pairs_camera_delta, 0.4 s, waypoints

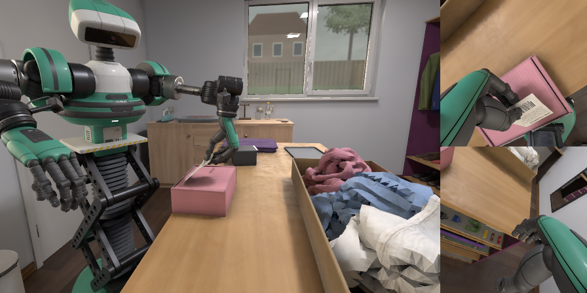R -302 95 448, 1 98 20, 95 5 -30, 78, tips 15 0 124, 21 93 126, 4 94 125, -12 94 121, -27 94 107. L -31 38 711, -68 69 26, -72 -69 -4, 0, tips 15 -41 123, 21 -52 125, 4 -52 125, -12 -48 122, -28 -50 109. Base. Camera 1131, -1 -98 -21

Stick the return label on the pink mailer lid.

R: position x=+0 y=+0 z=+0 grip=+1 thumb thumb_x=+0 thumb_y=+1 thumb_z=+0 index index_x=+0 index_y=+0 index_z=+0 middle middle_x=+0 middle_y=+0 middle_z=+0 ring ring_x=+0 ring_y=+0 ring_z=+0 little little_x=+0 little_y=+2 little_z=+0 | L: position x=+13 y=+26 z=+3 rotation rx=-2.5 ry=+3.6 rz=-16.5 thumb thumb_x=+2 thumb_y=-12 thumb_z=-5 index index_x=-1 index_y=+6 index_z=-2 middle middle_x=+0 middle_y=+4 middle_z=-2 ring ring_x=+0 ring_y=+0 ring_z=+0 | base forward=+0 left=+0 turn_left=+0.0
